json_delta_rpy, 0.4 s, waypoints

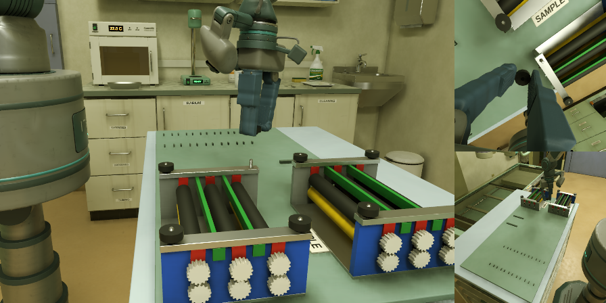R 488 -320 159, -8 -6 -100, -82 -57 10, 25. Base. Camera 296 -905 296, 24 93 -28, 97 -25 1

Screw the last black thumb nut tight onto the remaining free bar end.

{"arm": {"position": {"x": -24.9, "y": -31.2, "z": -16.0}, "rotation": {"roll": -0.3, "pitch": 0.5, "yaw": 7.7}, "grip": 0.00}, "base": {"forward": 0.0, "left": 0.1, "turn_left": 0.0}}
